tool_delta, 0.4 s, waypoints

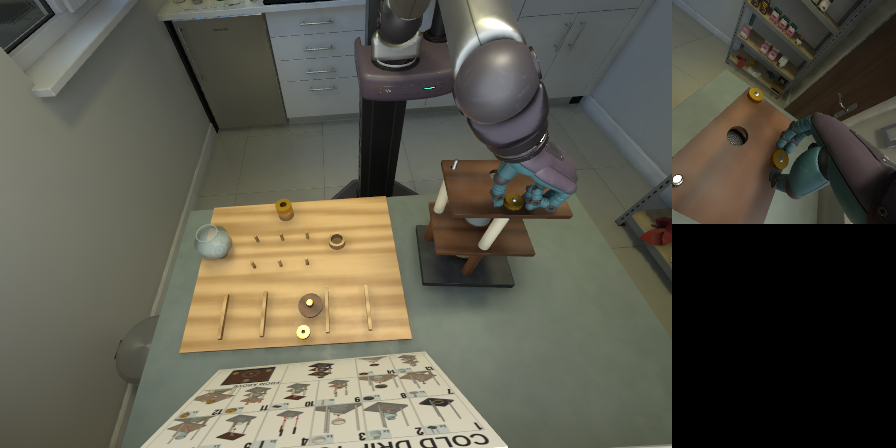R 265 384 308, 0 100 0, 100 0 0, 33, tips 15 23 124, 24 70 125, 7 71 125, -10 40 66, -21 39 59. Base. Camera 662, -4 82 58, 100 5 0

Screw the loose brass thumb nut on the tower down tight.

R500500500500500501494t500504500i500495500m500496500r500500500l500500500 B500499500
